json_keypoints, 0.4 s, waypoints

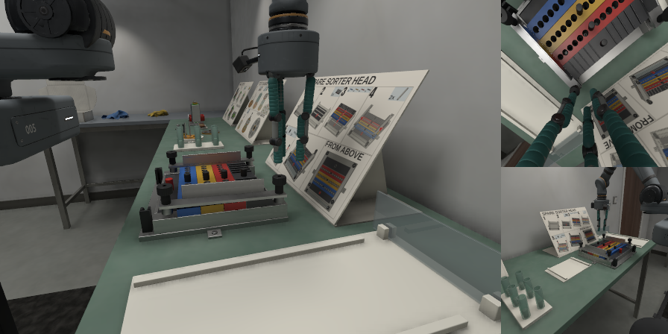R 545 -2 126, 1 0 -100, -4 100 0, 34. Base. Camera 373 -453 248, 21 93 -30, 97 -23 -2
{"arm": {"points": [544.5, -1.6, 246.1, 546.3, -28.8, 126.2, 544.1, 24.8, 126.0]}, "base": [0.0, 0.0, 0.000]}

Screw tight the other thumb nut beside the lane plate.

{"arm": {"points": [548.9, 0.7, 248.6, 568.0, -19.0, 128.8, 531.5, 20.2, 128.5]}}
